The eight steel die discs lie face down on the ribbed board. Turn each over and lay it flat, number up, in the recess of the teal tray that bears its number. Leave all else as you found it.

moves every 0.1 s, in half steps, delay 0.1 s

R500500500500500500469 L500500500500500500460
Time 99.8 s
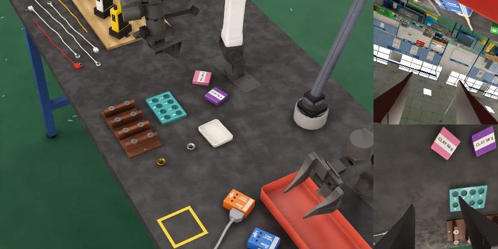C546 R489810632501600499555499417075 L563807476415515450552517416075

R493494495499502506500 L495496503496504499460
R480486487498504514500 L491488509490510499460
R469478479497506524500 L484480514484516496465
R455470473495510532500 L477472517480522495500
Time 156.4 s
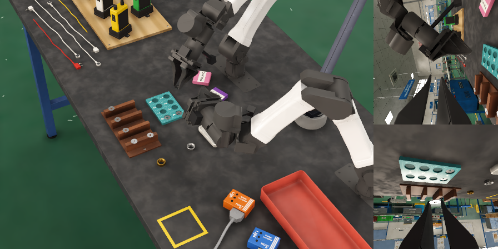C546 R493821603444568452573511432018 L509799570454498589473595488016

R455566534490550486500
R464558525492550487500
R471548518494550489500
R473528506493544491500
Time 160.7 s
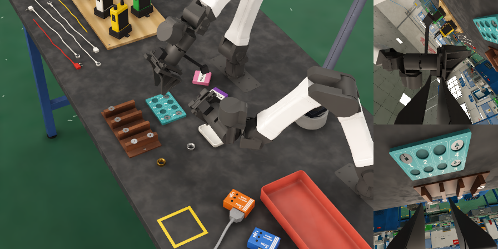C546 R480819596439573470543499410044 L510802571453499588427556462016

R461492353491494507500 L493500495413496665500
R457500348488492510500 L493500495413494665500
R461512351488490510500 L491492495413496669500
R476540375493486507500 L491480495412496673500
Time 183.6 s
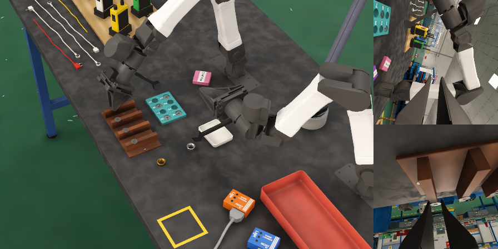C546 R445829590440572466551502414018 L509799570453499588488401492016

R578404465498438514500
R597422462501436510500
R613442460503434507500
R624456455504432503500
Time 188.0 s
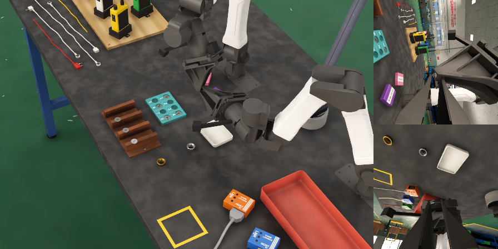C546 R511796572529585456549527583018 L510799571454499589526404512016

hold
L509518507498504502484
hold
hold
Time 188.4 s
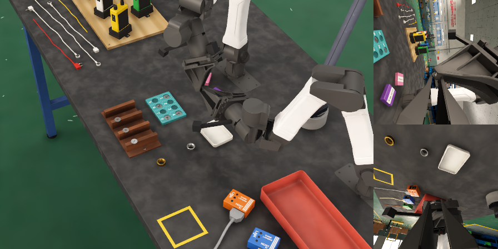C546 R511796572529585455549527583018 L510799571454499589526404512003

hold
R502498502499500504516
hold
hold
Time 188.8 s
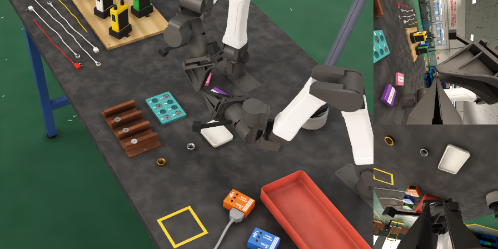C546 R511796572529585455549527583033 L510799571454499589526404512000

hold
R500496502
R493488505497502506500
R485480506495504505500 L507514507498504498500
R479480507492514503500 L500506500505502491500
R477482507486524498500 L491498493514500476500
R476484509481538493500 L489496490533500440500
R480488509477546491500 L491496491551502402500
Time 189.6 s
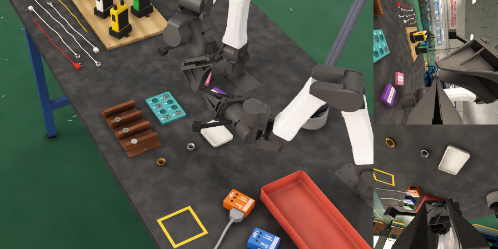C546 R509795573527585454551528581034 L510799571454499589525404511000

R488494514476552486500 L493490495567504370500
R490494515476554486500 L495480495578504352500
R489492517475556488500 L496472497586504343500
R493492517477558493500 L500478498587504335500
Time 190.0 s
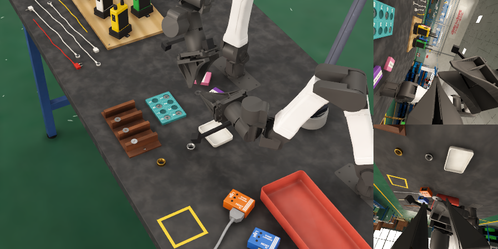C546 R507795576519580443568531567034 L508801570454499589481402489000

R499494518479558493500 L506492501588506327500
R504496517479560495500 L510498501589506321500
R506498515480560495500 L514498502589508321500
R509500509479562495500 L514498504591508319500
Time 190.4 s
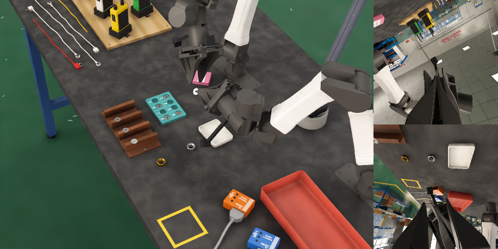C546 R508795579508574434582533547034 L507799570453497588427445459000

R512500500479560493500 L514506504591508319500
R513500494477562493500 L511520506589510317500
R508496487477562493500 L512524504584510324500
R505494480475562492500 L512516504576510339500
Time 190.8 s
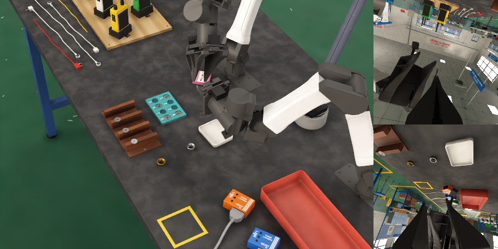C546 R511796581493569428591534524034 L507797570453495588414523455000

R500490476475562492500 L508504501566508366500
R496490471475562492500 L506494501554506393500
R490492470477562493500 L502492500542504419500
R488496470479558491500 L498492500531504442500
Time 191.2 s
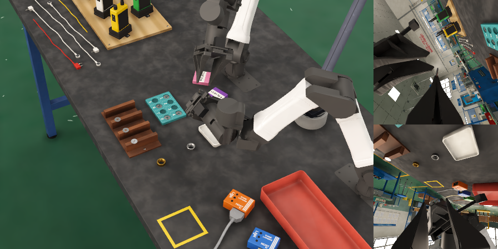C546 R514795579479563426595532501034 L509800570453498588447581474000

R488502472481552491500 L494492497522502461500
R488506474487544494500 L492492497516502474500
R492498475488530496500 L493494495
R494482475488518498500
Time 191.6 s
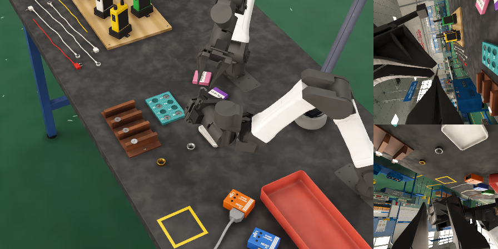C546 R514794575466559426594527479034 L509799571454499589469594485000

R493476479
hold
hold
hold
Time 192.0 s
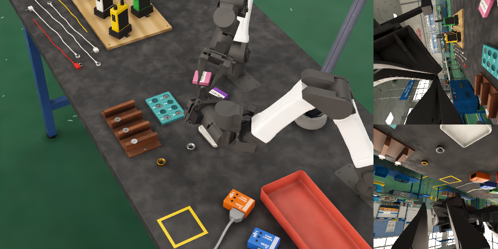C546 R514795573462558428592526472034 L509799571454499589472595487000

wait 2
R499478490
R499478490492504503500
R501478490
R501478490491506505500
R501478490
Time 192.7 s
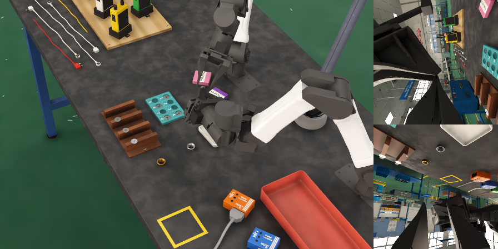C546 R514794573461557428592526471034 L509799571454498589473595487000

hold
hold
hold
hold
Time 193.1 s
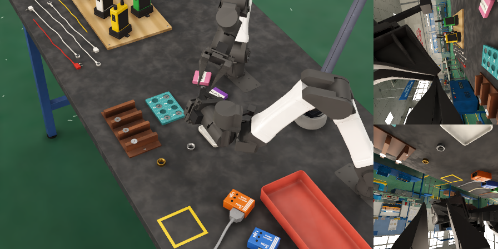C546 R514794573460557428592527470034 L509799571454498589473595487000

hold
R499480490492502501482
hold
hold
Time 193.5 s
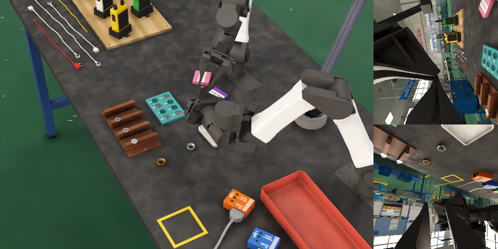C546 R514794573459557428591527470018 L509799571454498589473595487000

hold
hold
R499480492493502503497
hold
hold
L491504495502500500516
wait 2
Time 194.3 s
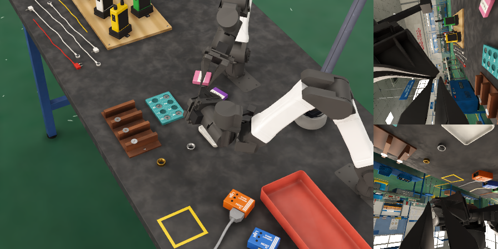C546 R514794573459557429591528469018 L509799571454498589473595487016

hold
R501486496
R503506519500498498500
R506530545505498495500
R502546567505504491500
R494566584506512485500
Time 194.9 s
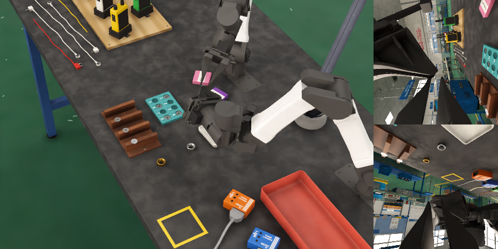C546 R514793574459556428591527469018 L509799571454498589473595488016

R477574586503522480500
R463576575499530478500
R450578563493534477500
R442578552491536478500
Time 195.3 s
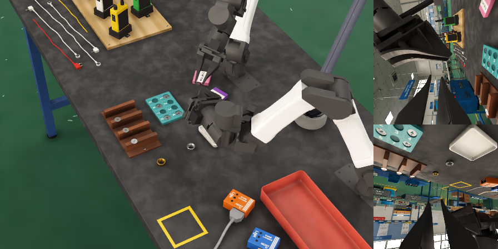C546 R509802587454559433588522458018 L509799571454498589473595488016

R435578543489536480500
R428578536490536482500
R427580532490536482500
R427588530491540480500
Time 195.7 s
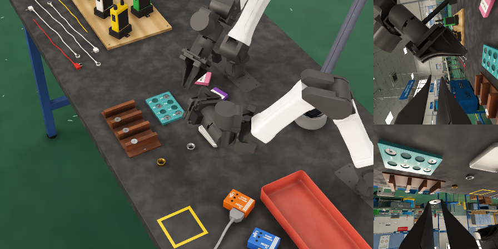C546 R499814596447564444580514441018 L509799571454498589473595488016

R433588531493544479500
R441582530493548481500
R454570526494550483500
R463558519494550485500
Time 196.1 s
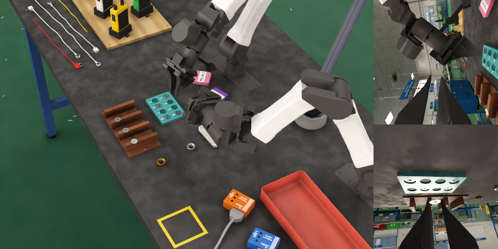C546 R491828602445571456567506426018 L509799571454498589473595488016

R471538506496542489500
R475518494495534493500
R479504491494524497500
hold
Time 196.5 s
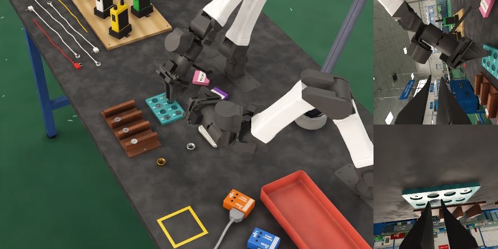C546 R488835604444575466554502416018 L509799571454498589473595488016

hold
hold
R482484487497500508500
R481486489501494508500
hold
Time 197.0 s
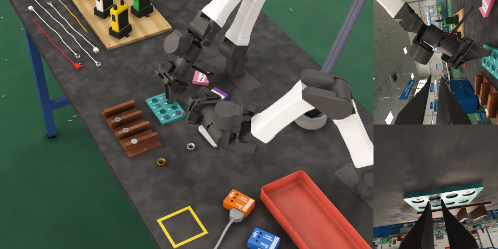C546 R488835604443575468550501414018 L509799571454498589473595488016

R483488489
hold
hold
R485486490499496508508
